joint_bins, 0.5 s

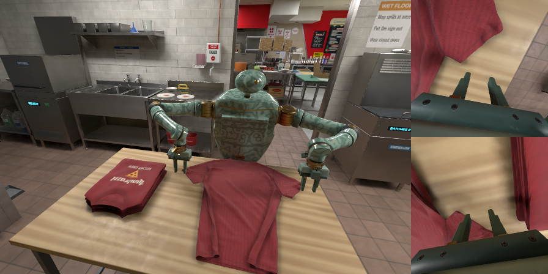R joints 114 67 -109 121 -122 93 25, 457 -308 877, 9 1 -100, 1 -100 -1, 39. L joints 89 69 -79 120 115 -107 -95, 457 322 877, 9 1 -100, -1 100 1, 40. Torso joints 233. Base. Camera 1226 -25 1467, -88 -17 -43, -20 98 2

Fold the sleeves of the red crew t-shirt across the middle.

127 127 128 126 129 128 128 90 128 127 128 126 128 128 127 94 128 60 127 128
